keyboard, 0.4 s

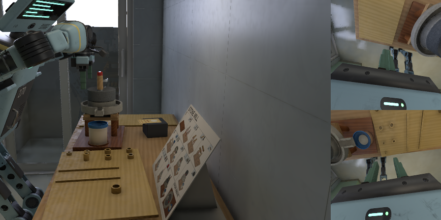R -332 239 1334, 0 100 -1, 22 -1 -97, 42. L -417 276 1831, 1 100 1, 11 1 -99, 0. Base. Camera 1358, 1 24 97, 100 -3 0

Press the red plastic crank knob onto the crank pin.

R> a8 f27 s91 e3
